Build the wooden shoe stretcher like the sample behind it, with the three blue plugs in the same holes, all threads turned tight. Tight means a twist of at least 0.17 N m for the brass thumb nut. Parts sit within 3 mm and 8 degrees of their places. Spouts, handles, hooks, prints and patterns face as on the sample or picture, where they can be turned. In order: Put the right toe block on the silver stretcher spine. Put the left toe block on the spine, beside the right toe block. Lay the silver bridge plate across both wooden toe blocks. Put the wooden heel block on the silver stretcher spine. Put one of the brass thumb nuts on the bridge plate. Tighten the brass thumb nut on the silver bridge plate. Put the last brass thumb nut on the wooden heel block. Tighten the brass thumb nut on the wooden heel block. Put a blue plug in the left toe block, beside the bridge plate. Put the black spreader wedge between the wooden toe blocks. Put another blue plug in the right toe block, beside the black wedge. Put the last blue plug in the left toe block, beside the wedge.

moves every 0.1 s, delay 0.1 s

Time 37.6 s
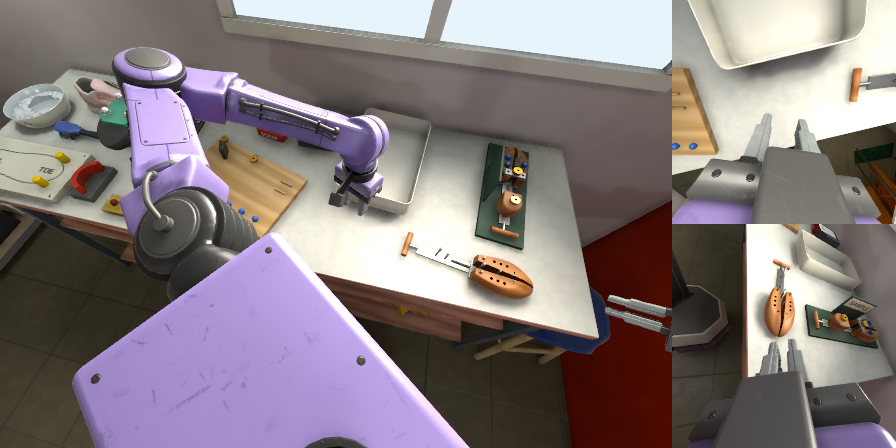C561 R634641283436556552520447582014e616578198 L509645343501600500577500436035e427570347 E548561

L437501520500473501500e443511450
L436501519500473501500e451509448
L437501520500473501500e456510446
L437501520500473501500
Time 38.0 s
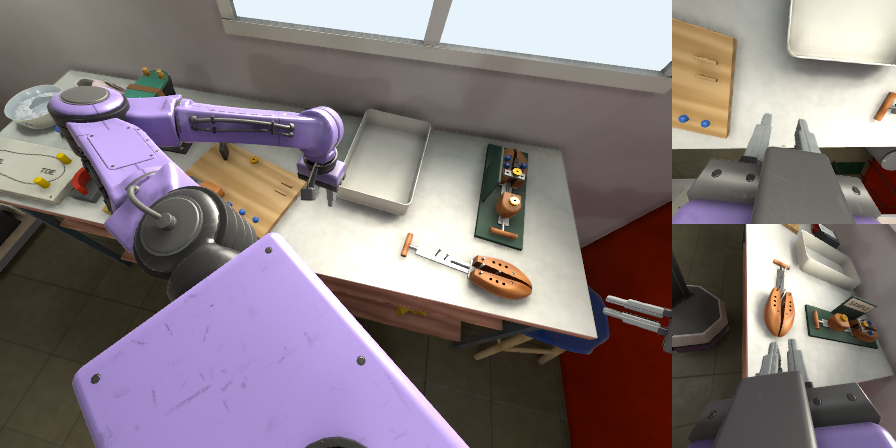C561 R634642283436556552520447582014e616578199 L490646349501600500592499461035e409575332 E548561

L437502520500473501500
L437502520500473501500
L437503520500473501500
L437503519500473501500
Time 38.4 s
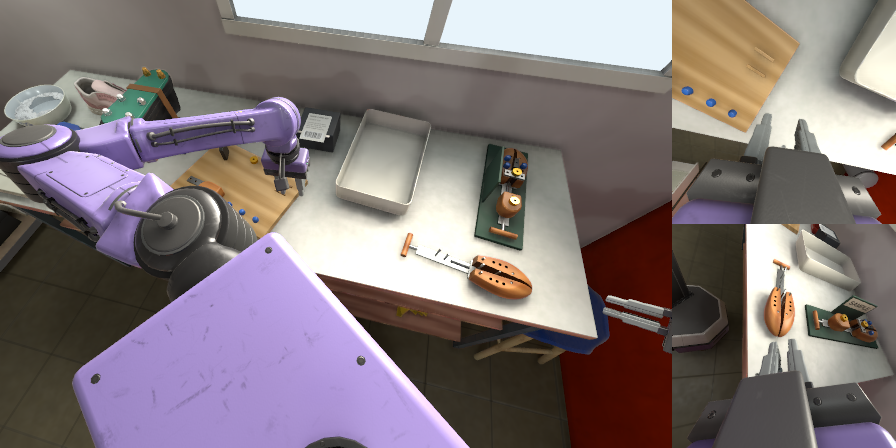C561 R634642283436556552520447582014e616578199 L470646356501600500599499490035e397577315 E548561

L438503519500474501500
L438504519500474500500e490503465
L438504520500474500500e493503471
L438505520500473500500e495503476
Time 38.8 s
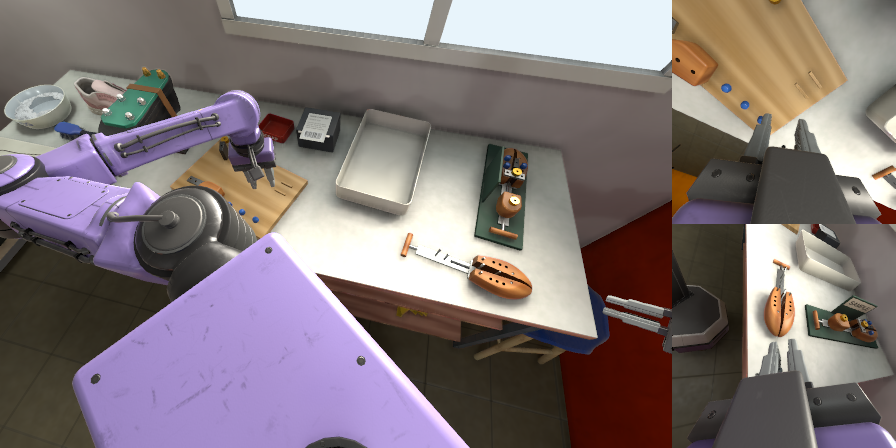C561 R634642283436556552520447582014e616578199 L450647362500600500598500519035e393578303 E548561

L438505519500473501500e497503482
L439506519500473501500e498504486
L439507519500474501500
L439508519501474500500
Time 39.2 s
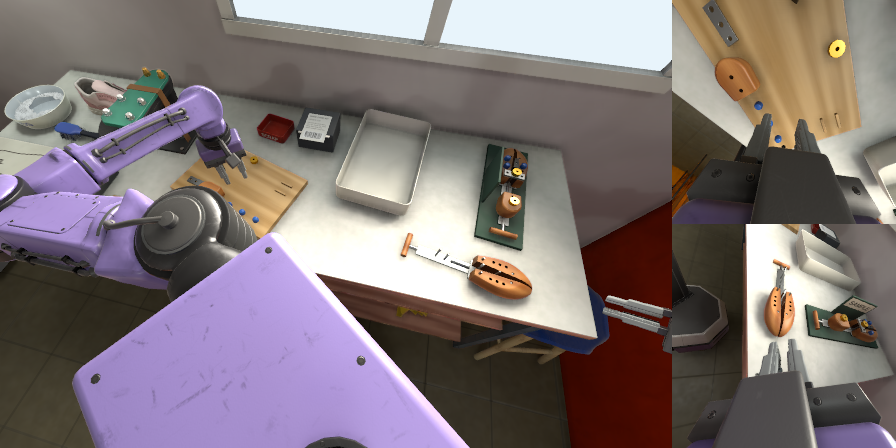C561 R634642283436556552520447582014e616578199 L431649368500600500588500547035e391579296 E548561

L439509520501474500500
L439511519501473501500e501505502
L442514519500473501500e502506507
L448517517500474501500e503508510
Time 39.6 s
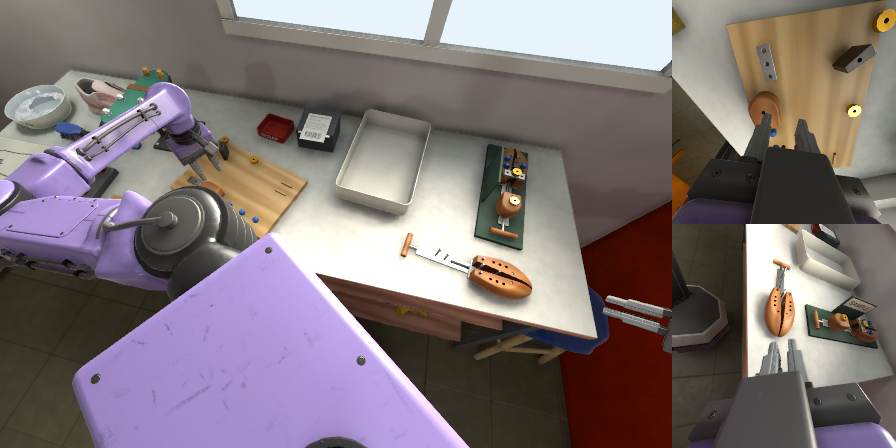C561 R634642283436556552520447582014e616578199 L411652375501600500571500570035e391580295 E548561

L460519513500477501500
L473518509500481501500
L485513505501488501500
L493507502501493500500
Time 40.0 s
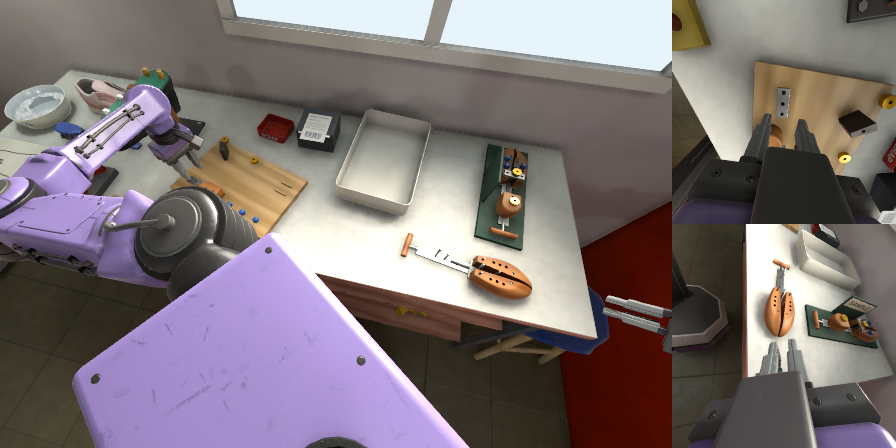C561 R635642283436557552520447583014e616578199 L397657379500600499550500586035e392582298 E548561

hold
L499500500500499500500
L500500500
hold
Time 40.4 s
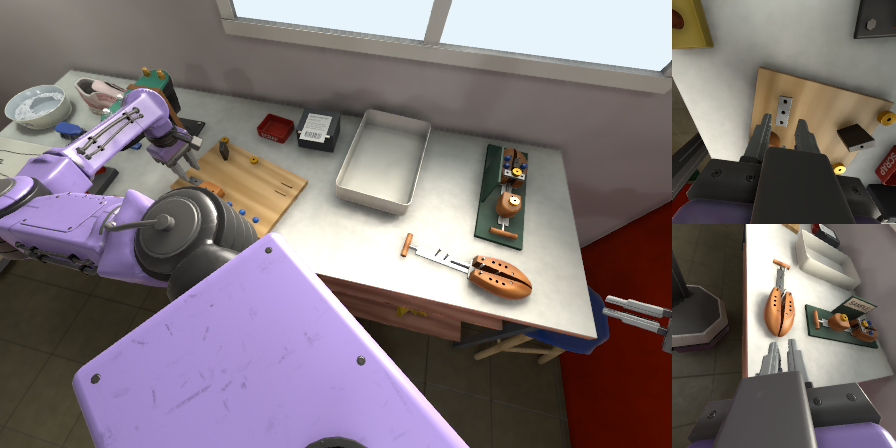C561 R634642283436556552520447582014e616578199 L395659380500600500545500589035e392582299 E548561

L501508500
L500522500500498500500
L500530499e503511504
L500528500e503511504
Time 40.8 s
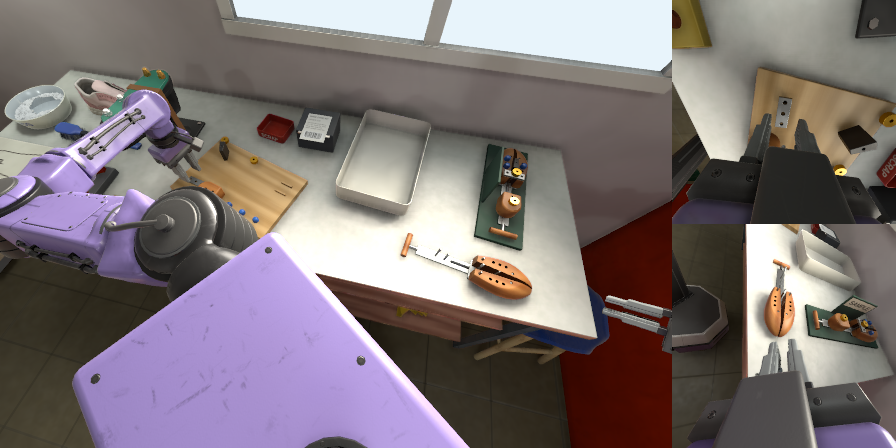C561 R634642283436556552520447582014e616578199 L395661380500600500545500589035e392583299 E548561

L500519500e502508502
L500510500e501504502
Le501503500
hold
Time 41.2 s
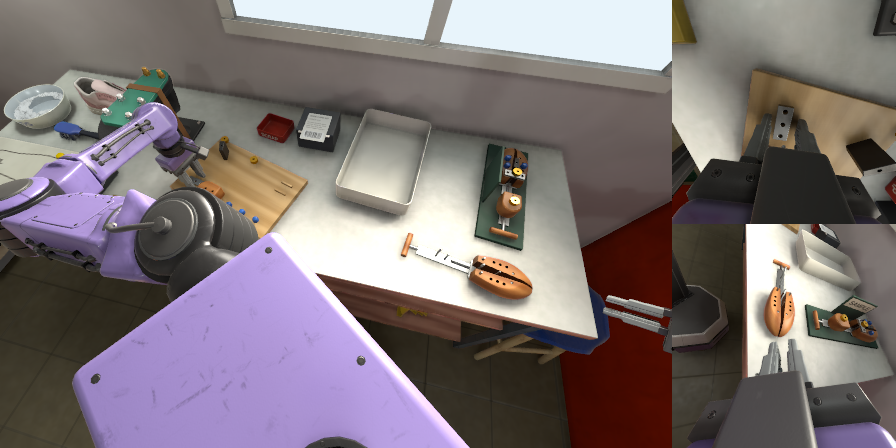C561 R634642283436557552520447583014e616578198 L395668379500600500544500590035e393585300 E548561

hold
hold
L500500500500500500465
L500500500
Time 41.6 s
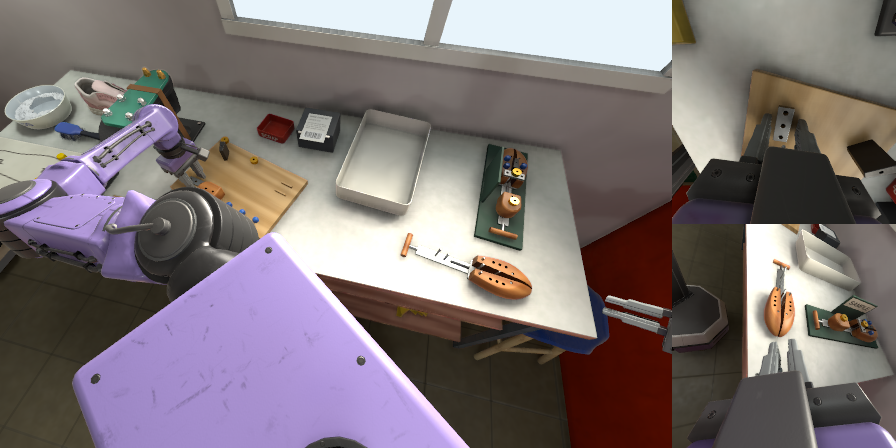C561 R634642283436557552520447582014e616578199 L395669379500600500544500590035e393586300 E548561

hold
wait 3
L500493500
L502485499
L509471497500502500500
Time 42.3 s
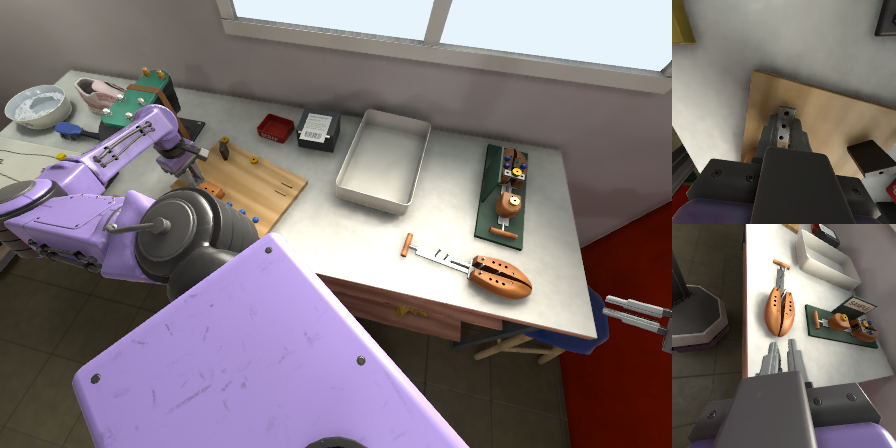C561 R634642283436557552520447583014e616578199 L395669379500600500544500590019e393586300 E548561

L520460493500506500500e494484487
L536456487500510500500e494484484
L549459482500513500500e495484485
L559465478499514500500e496484488
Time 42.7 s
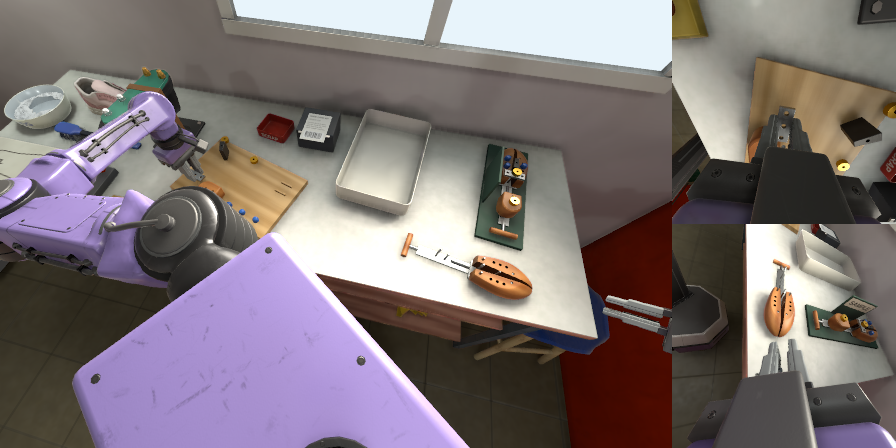C561 R634642283436557552520447583014e616578199 L400658378500600500548500588019e392581297 E548561

L565472476499515500500e497486492
L568477475499515500500e499490499
L569481475499515500500
L570484475500515499500
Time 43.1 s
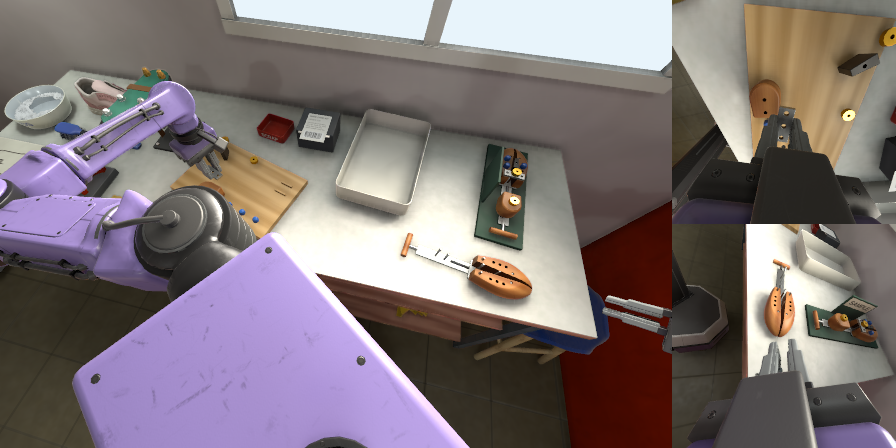C561 R634642283436556552520447583014e616578199 L419648371499600500561500579019e391577294 E548561

L571486474500516499500
L572488474500516499500e505494523
L572490474499516500500e506495530
L572492474499515500500e509496537
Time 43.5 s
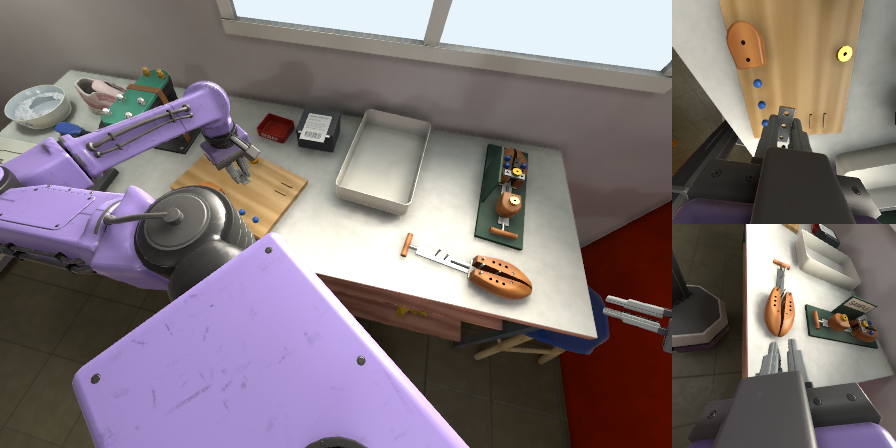C561 R634642283436557552520447583014e616578199 L441643363500600501573500568019e391574298 E548561

L571492474499515500500e513496543
L571493474500515499500e519498548
L571494474500516499500e524499553
L572495474500516499500
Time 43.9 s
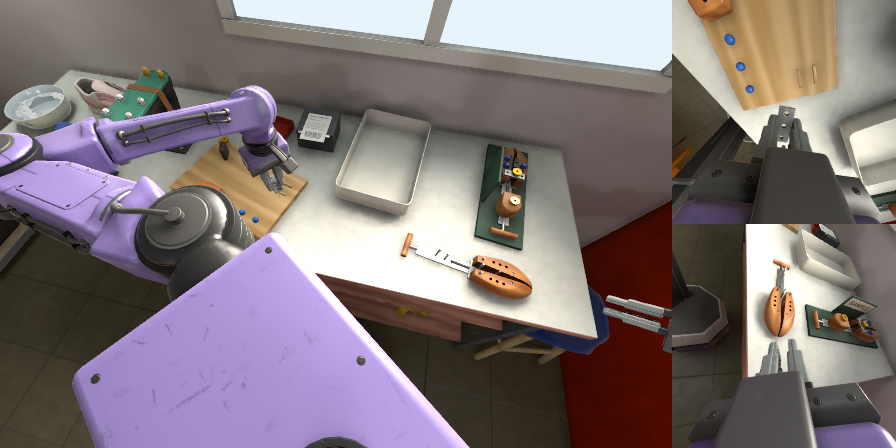C561 R634642283436557552520447583014e616578199 L464641355499600500584501555019e395573310 E548561

L572496475500515499500
L572497475500515499500
L571498475500515499500
L571498474500515499500
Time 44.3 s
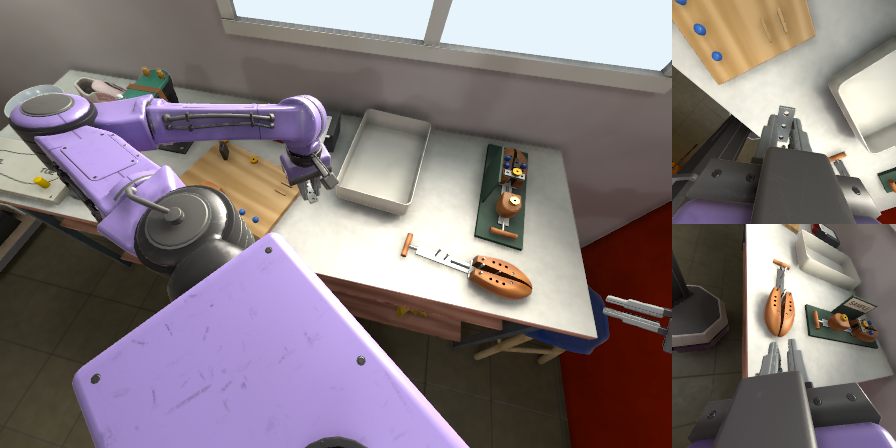C561 R634642283436557552520447583014e616578199 L487640347499600500592500540019e406572330 E548561

L572499474500515500500
L572500475500515500500
L572501475500516499500
L572502475500516499500
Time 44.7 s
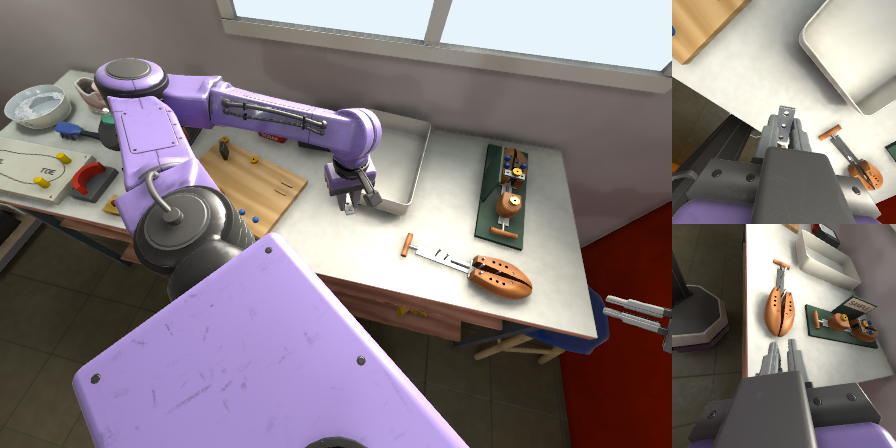C561 R634642283436557552520447583014e616578199 L509639339499600500597501524019e427571347 E548561

L572503475500515499500e582499522
L572504475500515499500e583501514
Re500501500 L572505474499515499500e581504506
L573505475499515499500e579504499
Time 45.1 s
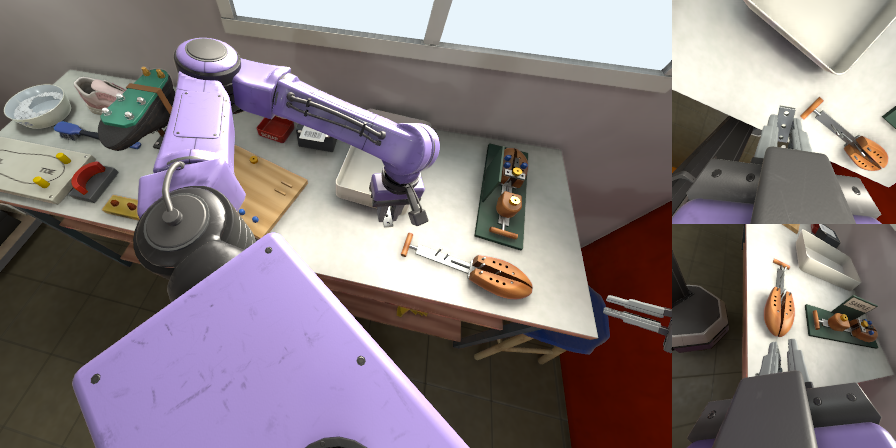C561 R634642283436557552520447583014e616578198 L532640331499600500600501507019e453570356 E548561

L572507475500515499500e577508492
L572509475500515499500e574511486
L572511475500516499500e571513480
L571514475500516499500e569514474
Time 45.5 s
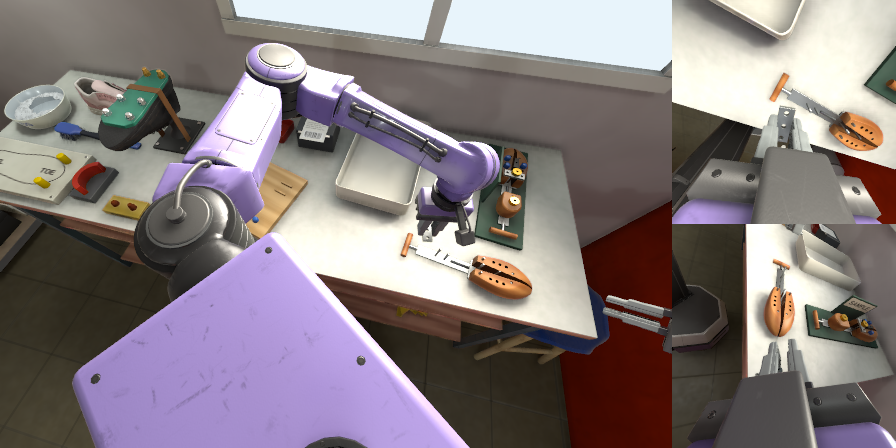C561 R634642283436557552520447582014e616579199 L554643323499600500600501491019e478572355 E548561

L570516476500516499500e565515469
L567521477500515498500e560518465
L562526479500515498500e553523462
L548528485500513498500
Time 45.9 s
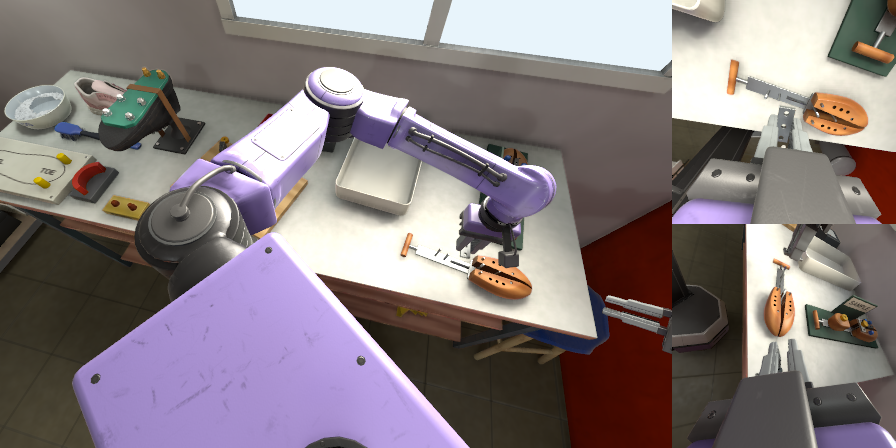C561 R634642283436557552520447582014e616579199 L576647315499600500596501474019e500577346 E548561

L532528490500511499500
L517520496500507499500
hold
hold
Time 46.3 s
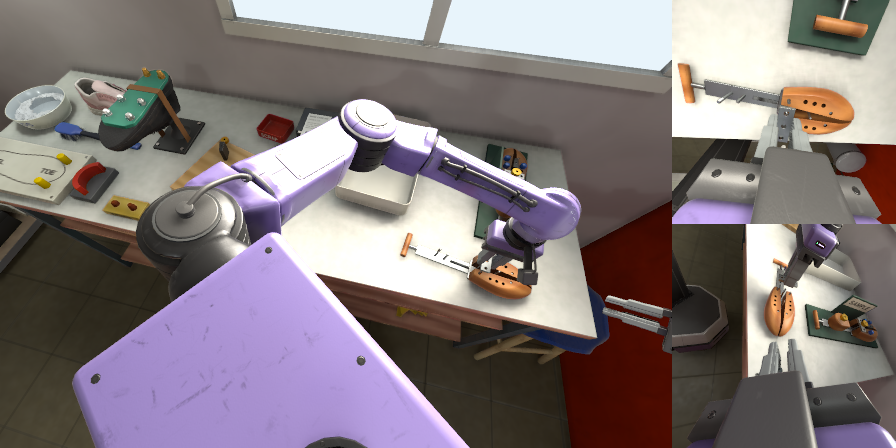C561 R634643283436556552520447582014e616579199 L589656311499600500592501461019e511583336 E548561

hold
hold
L500505502
L500508502
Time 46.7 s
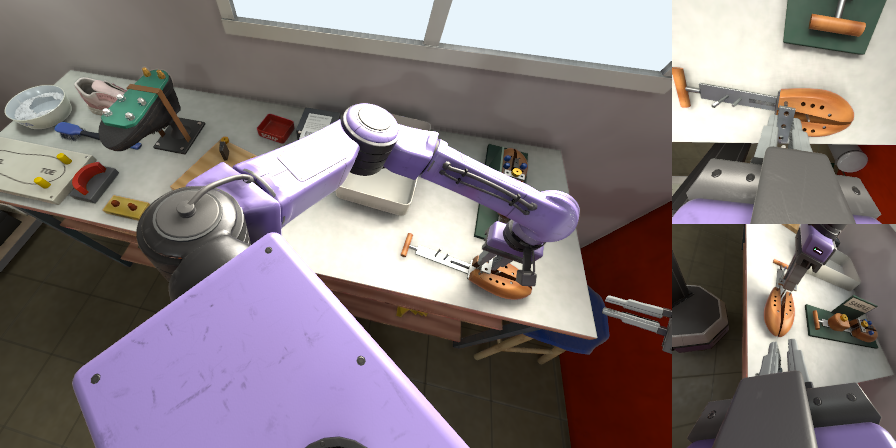C561 R634642283436557552520447582014e616579199 L589657311500600500592500460019e511584336 E548561

L500510502
L500509501
L500507500
L500506500
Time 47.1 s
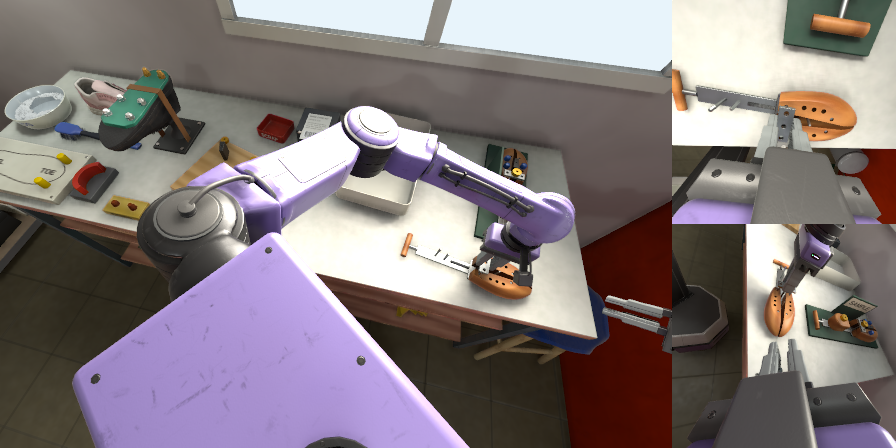C561 R634642283436557552520447583014e616579199 L590660311500600500592500460019e512585335 E548561

L500505500
L499505501
L499504501
hold
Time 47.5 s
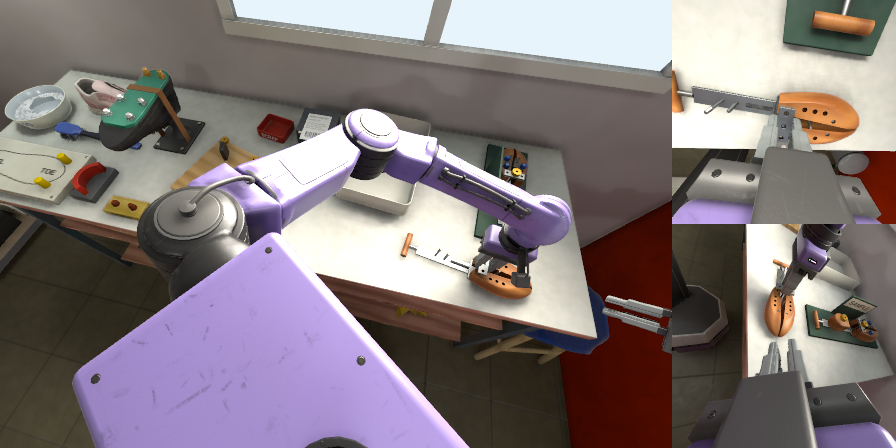C561 R634642283436556552520447582014e616579199 L590662311500600500592500460019e512586335 E548561

hold
hold
hold
L500503500e500505499
L500506500
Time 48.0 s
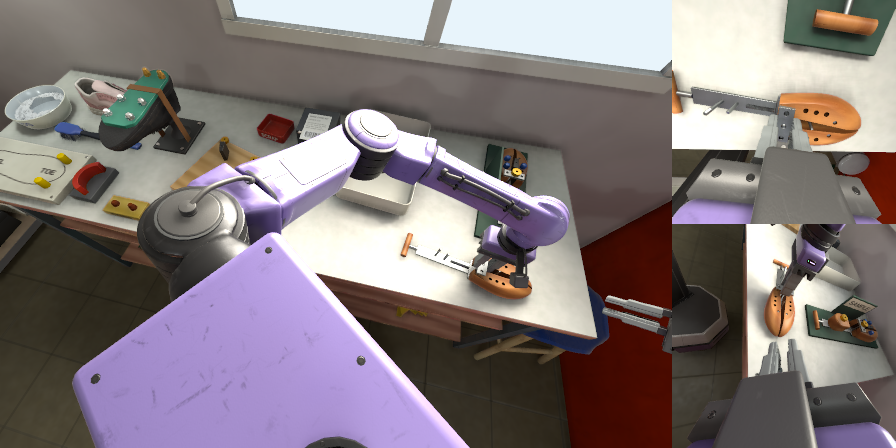C561 R634642283436556552520447582014e616579199 L589662311500600500592500460019e512586335 E548561

L500508500
L500507500
hold
hold
